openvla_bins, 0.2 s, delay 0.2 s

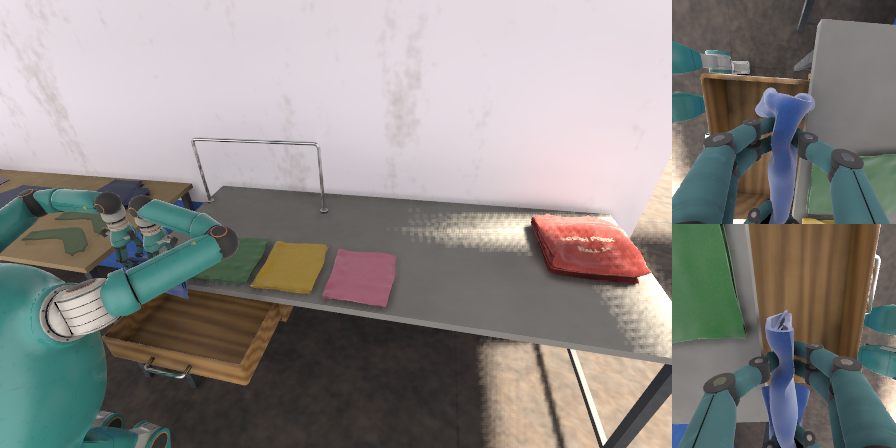R -569 142 1189, 6 83 56, -25 56 -79, 7, tips 0 -12 145, 12 13 147, -12 12 147. L -693 130 1222, 6 83 56, 23 -55 80, 8, tips 0 12 145, 12 -14 146, -12 -14 146. Base. Camera 1683, -6 -83 -55

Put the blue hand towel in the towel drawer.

128 148 118 123 128 129 1 128 128 128 128 128 128 128 128 128 129 147 118 122 128 129 1 128 128 128 128 128 128 128 128 128 128 128 128
